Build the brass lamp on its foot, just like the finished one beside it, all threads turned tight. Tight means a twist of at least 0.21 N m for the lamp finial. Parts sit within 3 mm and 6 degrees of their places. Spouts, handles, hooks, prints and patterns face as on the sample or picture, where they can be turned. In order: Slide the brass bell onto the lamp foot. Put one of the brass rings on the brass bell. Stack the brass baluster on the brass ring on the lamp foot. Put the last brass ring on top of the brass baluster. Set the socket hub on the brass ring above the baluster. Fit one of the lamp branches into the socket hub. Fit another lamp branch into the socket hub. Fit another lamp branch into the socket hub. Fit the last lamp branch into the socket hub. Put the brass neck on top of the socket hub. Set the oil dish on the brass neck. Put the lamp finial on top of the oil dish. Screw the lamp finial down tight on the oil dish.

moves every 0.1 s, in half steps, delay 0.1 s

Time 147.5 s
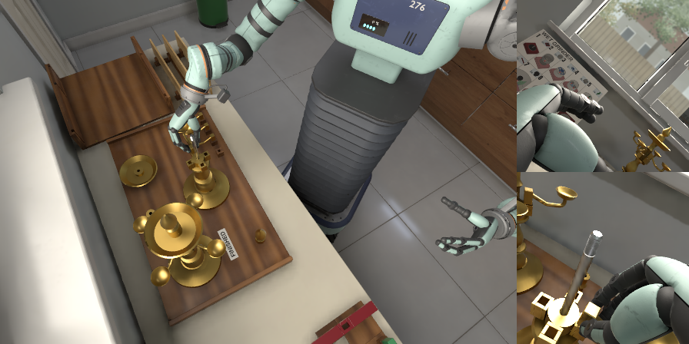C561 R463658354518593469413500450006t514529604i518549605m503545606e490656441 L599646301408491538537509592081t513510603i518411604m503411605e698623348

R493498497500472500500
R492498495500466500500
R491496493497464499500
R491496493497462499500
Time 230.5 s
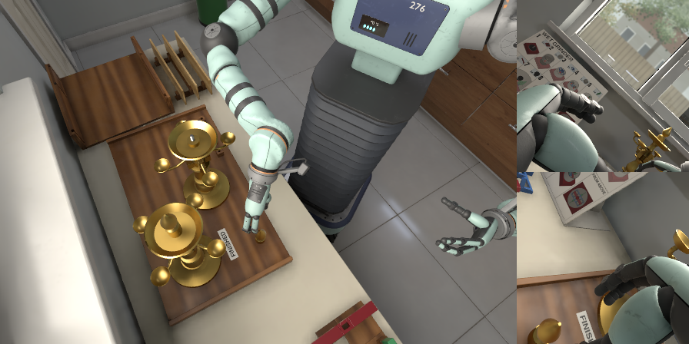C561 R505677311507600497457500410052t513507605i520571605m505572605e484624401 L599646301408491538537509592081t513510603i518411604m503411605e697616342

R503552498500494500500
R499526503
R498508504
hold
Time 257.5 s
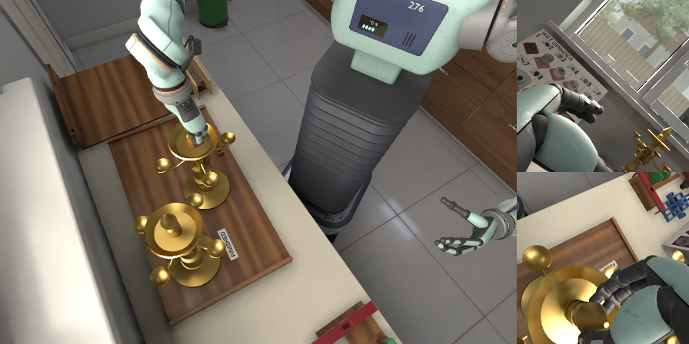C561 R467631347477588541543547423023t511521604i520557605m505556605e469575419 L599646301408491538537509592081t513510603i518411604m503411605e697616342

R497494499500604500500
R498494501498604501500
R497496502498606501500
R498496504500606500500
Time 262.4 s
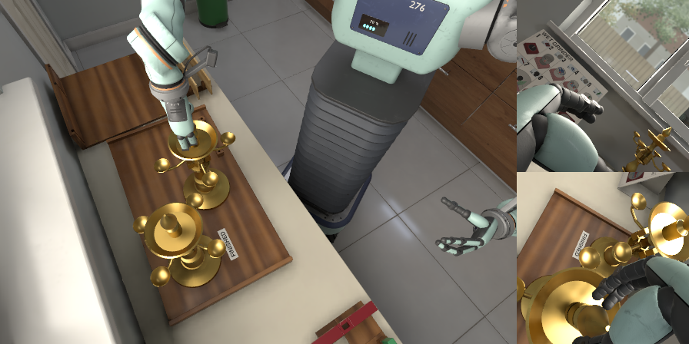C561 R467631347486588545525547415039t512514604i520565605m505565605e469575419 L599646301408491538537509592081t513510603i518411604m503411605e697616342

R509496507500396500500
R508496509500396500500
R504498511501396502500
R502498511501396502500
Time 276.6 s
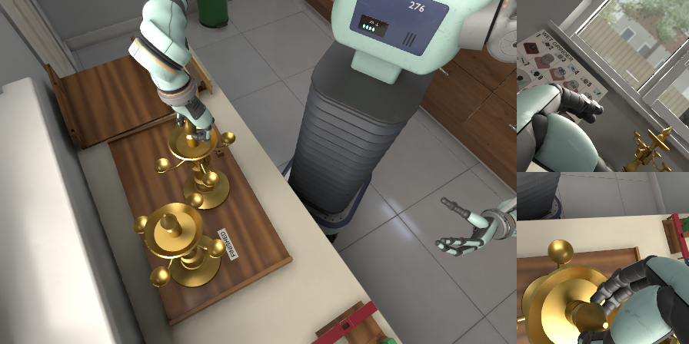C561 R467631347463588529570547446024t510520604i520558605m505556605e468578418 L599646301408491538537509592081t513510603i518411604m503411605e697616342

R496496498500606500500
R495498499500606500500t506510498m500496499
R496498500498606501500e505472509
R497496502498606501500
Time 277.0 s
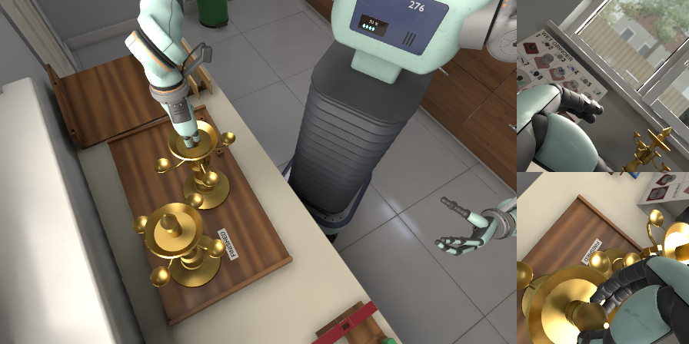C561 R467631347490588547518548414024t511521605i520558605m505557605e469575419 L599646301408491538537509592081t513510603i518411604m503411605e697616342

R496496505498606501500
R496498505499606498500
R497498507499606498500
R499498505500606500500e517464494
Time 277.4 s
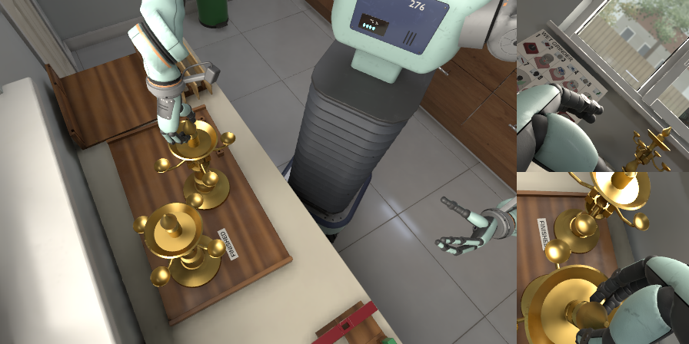C561 R466631348531588536443547433024t513521604i520558605m505557605e470567421 L599646301408491538537509592081t513510603i518411604m503411605e697616342

R500498507501606502500
R500496507501606502500
R501498509500606500500
R503498510500606500500e513484490
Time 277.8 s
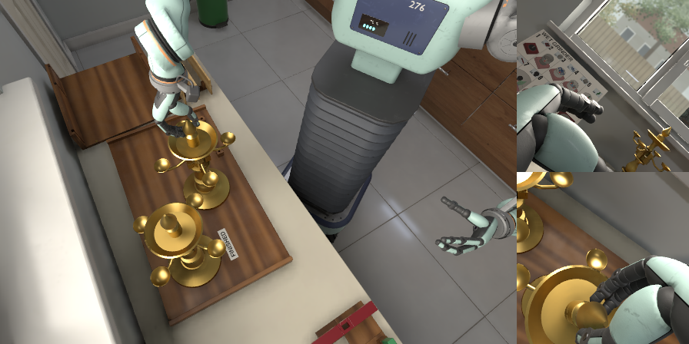C561 R466631348547588507413547487024t513521604i520558605m505557605e473561420 L599646301408491538537509592081t513510603i518411604m503411605e697616342

R505498509500606500500e513486487
R504498507500602500500t502508498
R504498507502584499500
R503498505502560499500
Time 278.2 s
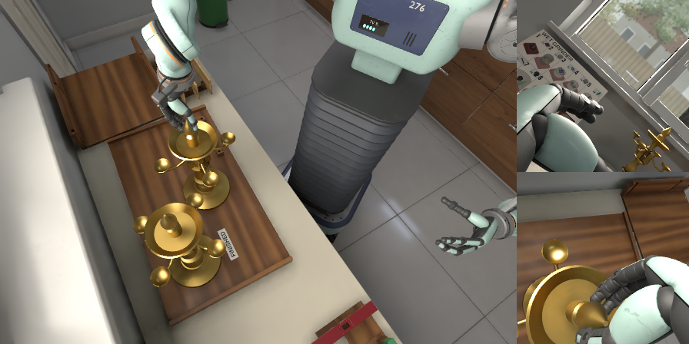C561 R467631348535588468434548559024t513521604i520559605m505557605e477556418 L599646301408491538537509592081t513510603i518411604m503411605e697616342

R502496503503532501500
hold
R499498503500500500500
hold
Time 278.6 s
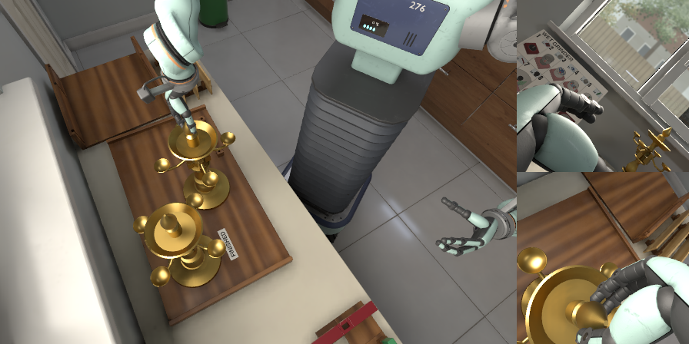C561 R467631348528589463448547572024t513522604i520559605m505557605e479555417 L599646301408491538537509592081t513510603i518411604m503411605e697616342

hold
Rt502506499m500497499
Rt501502500i500499500m500499500
Rt500499500i500501500m500501500
Rt500499500i500502500m500501500
Rt500498500i500502500m500502500
Rt500498500i500503500m500503500
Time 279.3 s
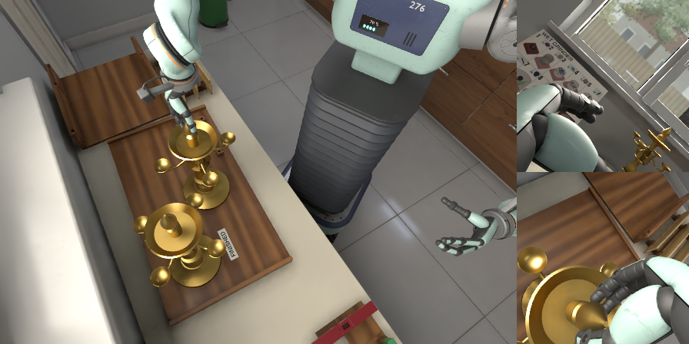C561 R467631348528588462448547571028t513519605i520561605m505559606e479555417 L599646301408491538537509592081t513510603i518411604m503411605e697616342

Rt500494500i500506500m500507500
Ri500504500
Rm500504500
hold
R499496503500496500500
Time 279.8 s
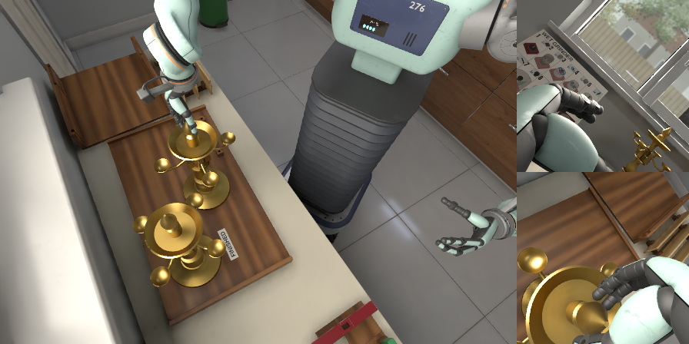C561 R467631348528588462448547571038t513514605i520565605m505565606e479555417 L599646301408491538537509592081t513510603i518411604m503411605e697616342

R498498501500478500500
R498498501500458500500
R497498499500432500500
R496496498500412500500
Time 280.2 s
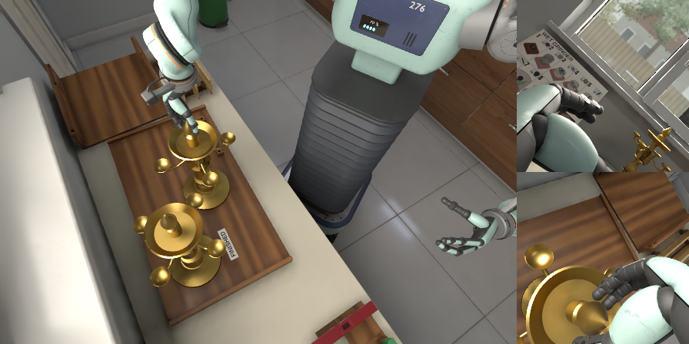C561 R467631348534588468437547562039t512514605i520565605m505566606e477556418 L599646301408491538537509592081t513510603i518411604m503411605e697616342

R495498496500404500500
R497498495500402500500
R500498496499402498500
R502498496499402498500e487524505
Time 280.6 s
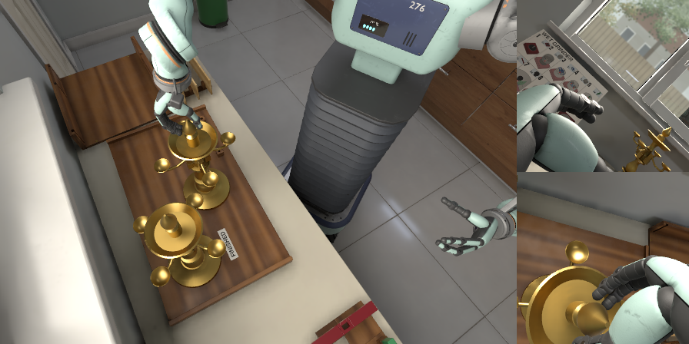C561 R466631348547588498412547506039t512514605i520565605m505566606e473562420 L599646301408491538537509592081t513510603i518411604m503411605e697616342

R504498495498402501500
R505498497498402501500
R505498497500402500500
R506498499500402500500
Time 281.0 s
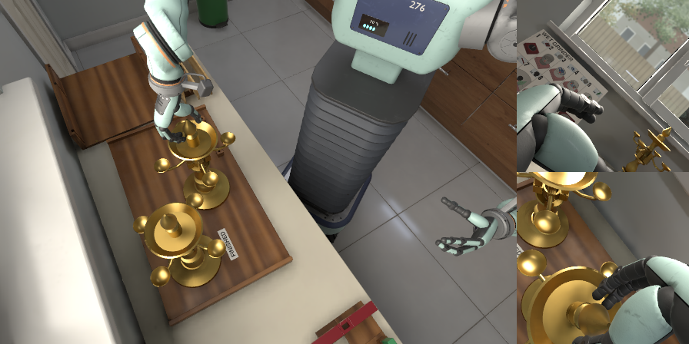C561 R467631347536588530431547444039t512514605i520565605m505566606e470567421 L599646301408491538537509592081t513510603i518411604m503411605e697616342

R507498500500402500500
R507498500500406500500
R505498501500424500500
R505498504500446500500
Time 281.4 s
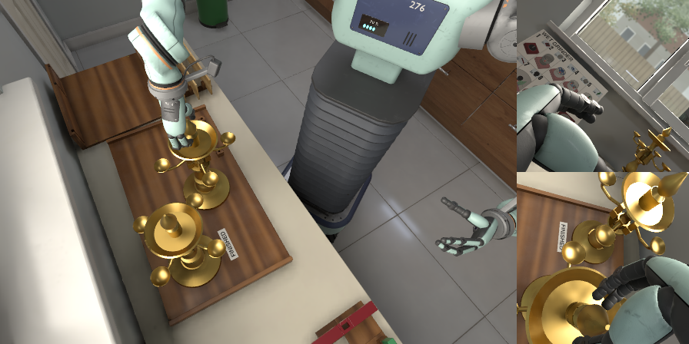C561 R467631347503588547493547412039t512514605i520565605m505566606e468575420 L599646301408491538537509592081t513510603i518411604m503411605e697616342

R503498505500470500500
hold
hold
R500496500t500504500i500497500m500496500
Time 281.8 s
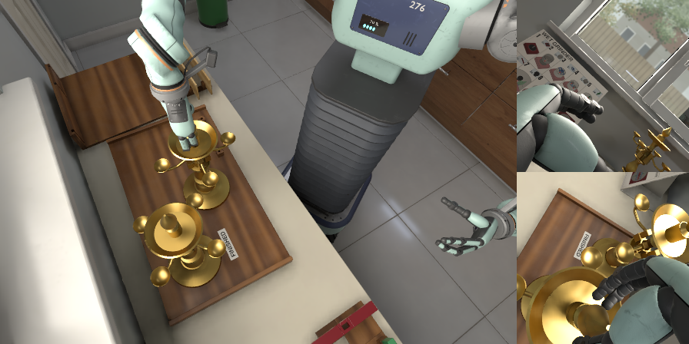C561 R467631347494588546510547412039t512514605i520565605m505566606e468576420 L599646301408491538537509592081t513510603i518411604m503411605e697616342

Rt500506500i500495500m500494500
R499496503501500497500i500495500
Rt500505500i500495500m500494500
R501498502500500500500t500499500i500495500m500494500
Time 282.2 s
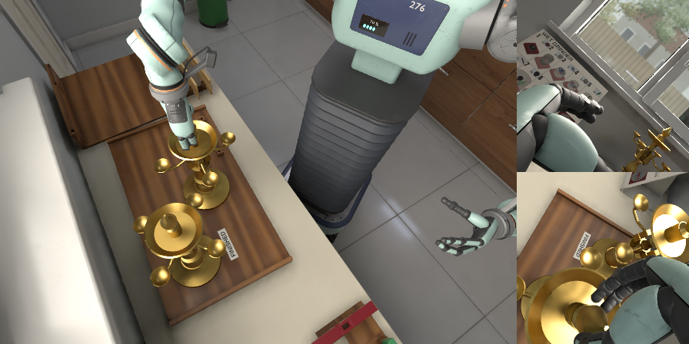C561 R467631347495588547510547412030t513518605i520561605m505561606e468576419 L599646301408491538537509592081t513510603i518411604m503411605e697616342

R501498502500504500500t500499500i500495500m500494500
R499498503500522500500i500495500m500499499
R495498503500546500500i500494500e505480501
R494496506500574500500t500503500i500499500m500497499
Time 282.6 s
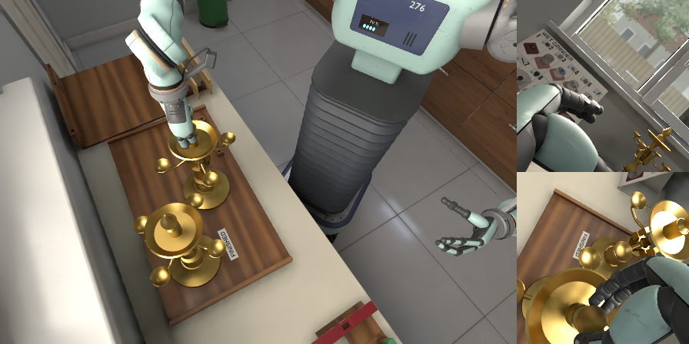C561 R467631347499588547504547412026t512517605i520556606m505557606e468576419 L599647301408491538537509592081t513510603i518411604m503411605e697616342

R492496507500594500500t501508499i499499499m500495499
R491496508501602502500i499498499m500494499
R492496510501606502500t501507498i499496498
R493496511500606500500m500493498
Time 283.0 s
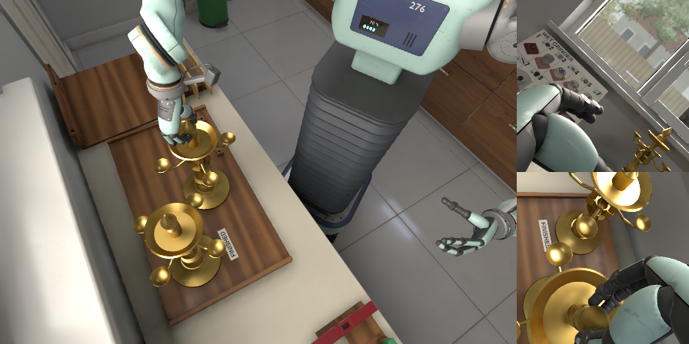C561 R467631347531588536442548434024t513520605i520556606m505557606e470568421 L599646301408491538537509592081t513510603i518411604m503411605e697616342

R496496512500606500500
R497496514501606502500m500492497
R499496514501604502500
R504496514500604500500t501507499e521468485
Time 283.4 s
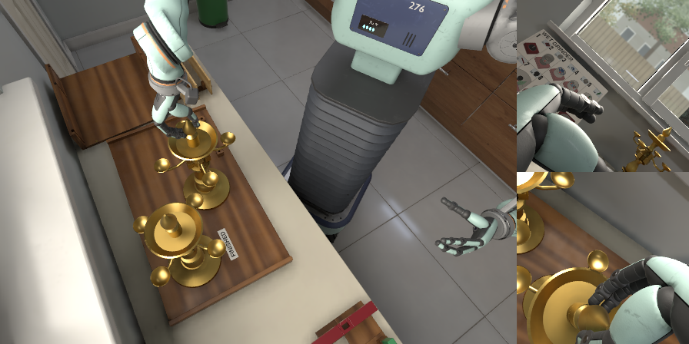C561 R466631347547588503412547496024t512520604i520555605m506557606e473562420 L599646301408491538537509592081t513510603i518411604m503411605e697616342

R505496513500602500500
R506494510501584502500
R507494508502560499500
R505496504502532499500t504507499
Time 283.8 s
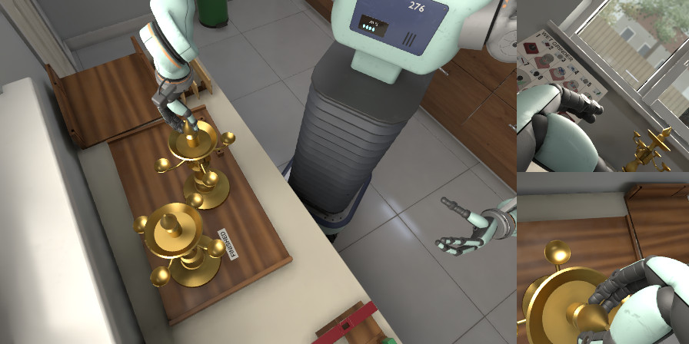C561 R466631348539588474426547549024t511520604i520556605m506557606e476557419 L599646301408491538537509592081t513510603i518411604m503411605e697616342

hold
R503496501500502500500
hold
Rt506507499
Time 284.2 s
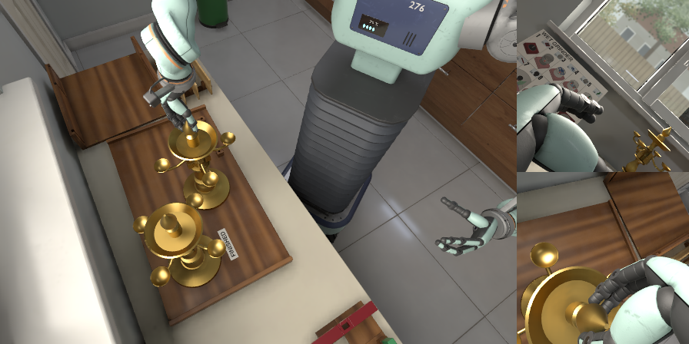C561 R466631348535588469434547559024t510520604i520556605m506556606e477556418 L599646301408491538537509592081t513510603i518411604m503411605e697616342

Rt504505499i499496499m499495498
Rt501502500i500499500m500498500
Rt498500500i500501500m500501500
Rt498499500i500502500m500501500
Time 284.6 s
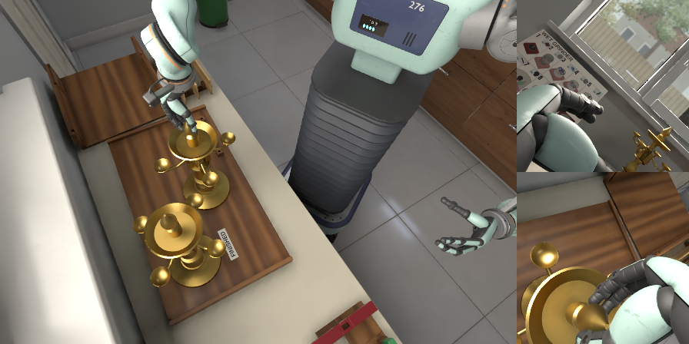C561 R466631348535588469434547559025t512519604i521557605m506557606e477556418 L599646301408491538537509592081t513510603i518411604m503411605e697616342

Rt499498500i500502500m500502500
Rt499497500i500502500m500502500
Rt500494500i500505500m500507499
Rt501496500i499507500m500507499
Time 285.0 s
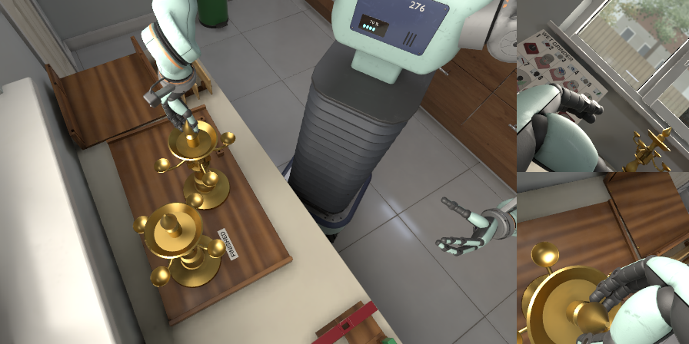C561 R467631348536588469434547559030t510517604i521560605m506560606e477556417 L599646301408491538537509592081t513510603i518411604m503411605e697616342

Rt502497500i499505500m500505499
Rm500501500
R499496503500498500500
R499496503503484505500
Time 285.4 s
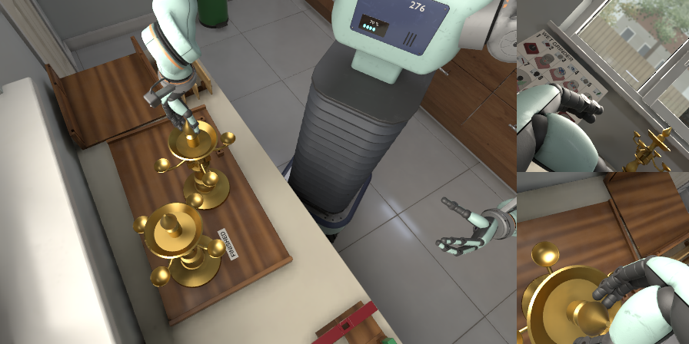C561 R467631348536588470434547559039t512514604i520565605m506566605e477556417 L599646301408491538537509592081t513510603i518411604m503411605e697616342

R500496500507468512500
R501496497512450521500
R502496496514436527500
R503496498509430530500
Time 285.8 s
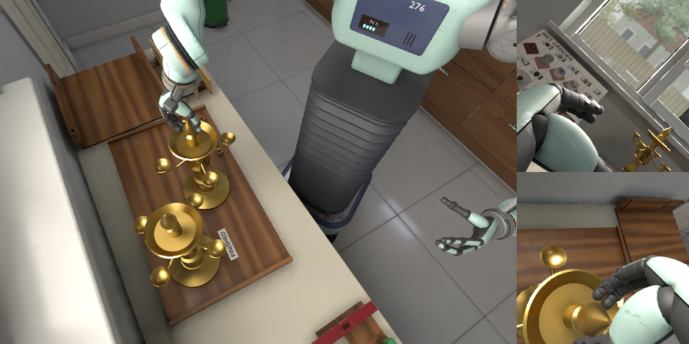C561 R466631348532594486415535539039t512514604i520565605m506565605e478556416 L599646301408491538537509592081t513510603i518411604m503411605e697616342

R504496500505430532500
R505496501501430532500
R505496501497430530500
R502496503496430524500
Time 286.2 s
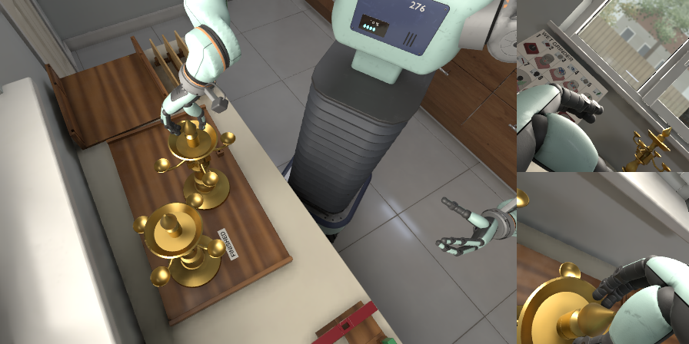C561 R467631347512599501401512489039t512514604i520565605m506565605e478555418 L599646301408491538537509592081t513510603i518411604m503411605e697616342

R502496503494428517500
R499498503495428508500
R499498503497430502500e474522553
R499498503497430499500
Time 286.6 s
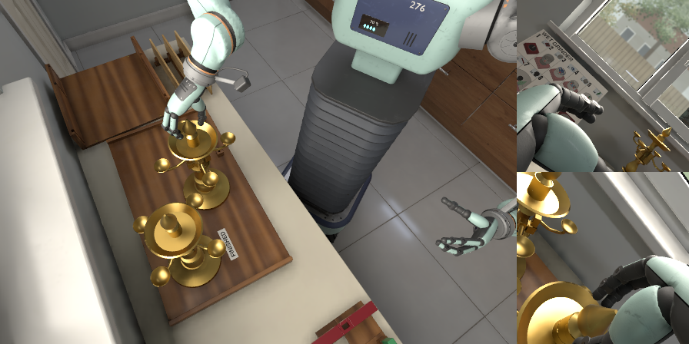C561 R467631347500600501421501439039t512514604i520565605m506565605e472559429 L599646301408491538537509592081t513510603i518411604m503411605e697616342

R499498503499430498500
R498498501499430498500
R499498503499432498500
R499496503499444498500
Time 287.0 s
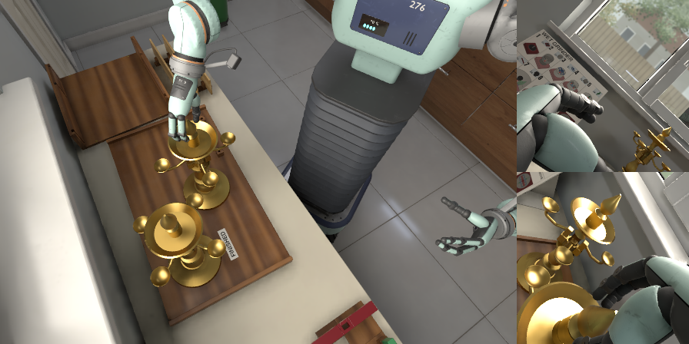C561 R467631348500600501469501405039t512514604i520565605m506565605e467565440 L599646301408491538537509592081t513510603i518411604m503411605e697616342

R498496501500460500500
R498498501500478500500
hold
R502496503
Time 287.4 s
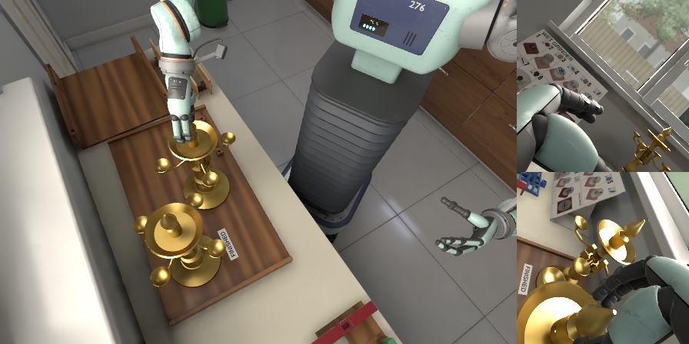C561 R467631347500600500488501401039t512514604i520565605m506565605e466567441 L599646301408491538537509592081t513510603i518411604m503411605e697616342

R502496503
hold
hold
Rt501505500i500495500m500495500
R501498502498498501500
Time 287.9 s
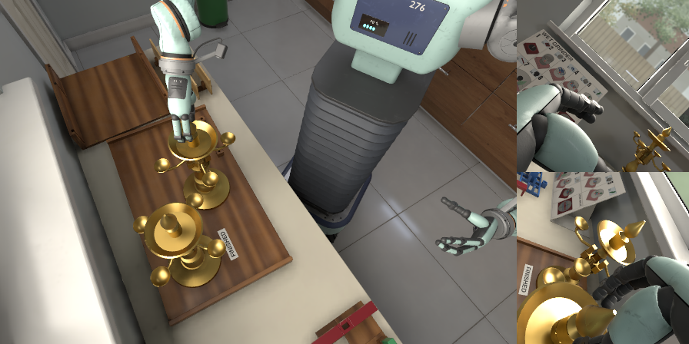C561 R467631347500600500488501401038t512514604i520564605m506564605e466567441 L599646301408491538537509592081t513510603i518411604m503411605e697616342

Rt501505500i500495500m500495500
Rt500504500i500495500m500495500
Rt500499500i500495500m500495500
R501496502500502500500i500495500m500495500
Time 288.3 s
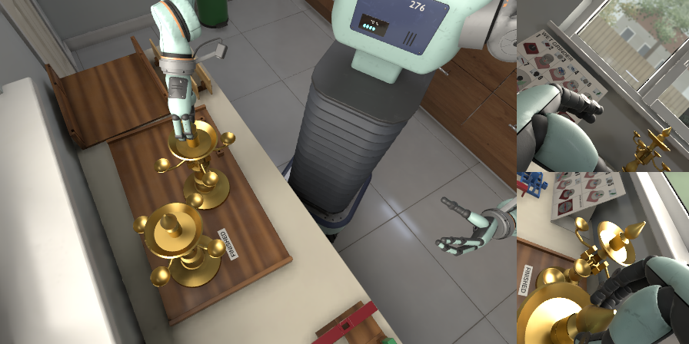C561 R467631347500600500489500401028t513518605i520559605m506559605e465567442 L599646301408491538537509592081t513510603i518411604m503411605e697616342

R501496502500514500500i500495500m500495500
R499498503500528500500i500495500m499500500
R500498504500534500500t501506499i500498499m499497498e509480488
R500498504500534500500t501517497i499494498m499492497
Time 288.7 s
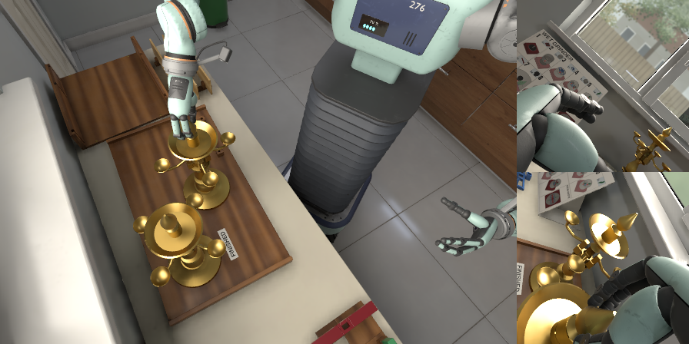C561 R467631347500600500475500403027t512516604i520554606m505556606e466566441 L599647301408491538537509592081t513510603i518411604m503411605e697616342

R500496504500534500500t502520495i499492497m500490496
R500496504500534500500
R499496503498536501500t503519495i498490497m500488496
R499496503500536500500t504522493i498489496m499486494
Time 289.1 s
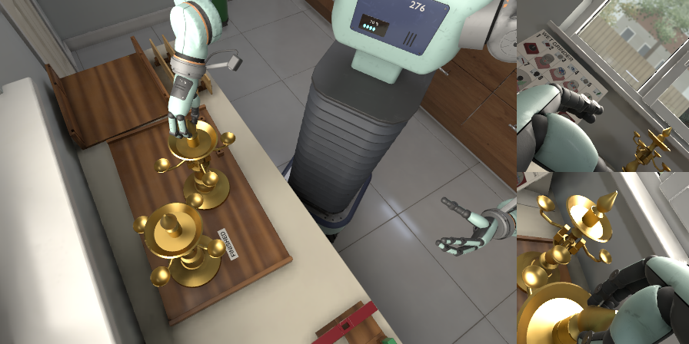C561 R467631347500600500451500413022t511520604i521554605m506556605e468563438 L599646301408491538537509592081t513510603i518411604m503411605e697616342

R499496503500534500500t505524492i497488496m499485494
R498496504500534500500t507526491m498484493
R499496505500536500500i497488496
R499496505500536500500
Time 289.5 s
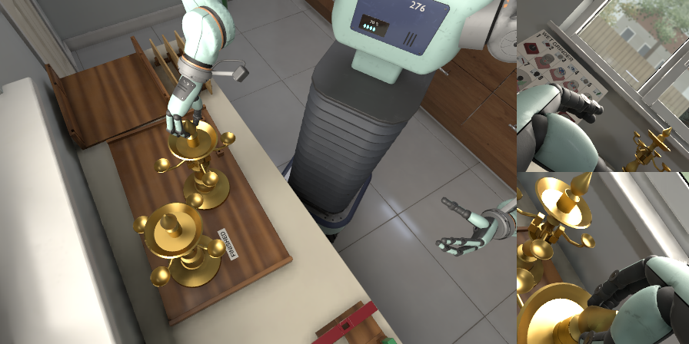C561 R467631347500600500428500431022t510521604i520553605m505556605e470560433 L599647301408491538537509592081t513510603i518411604m503411605e697616342

R499496505500534500500
R499496505500534500500
R499496505500536500500
R499496505500534500500t509525491e521480469
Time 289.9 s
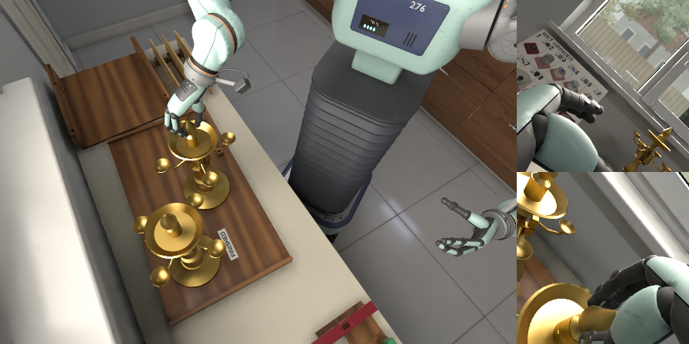C561 R467631347500600500413500451021t509521604i520553605m504556605e473558427 L599647301408491538537509592081t513510603i518411604m503411605e697616342

R500496507500522500500
hold
hold
R499496505500500500500
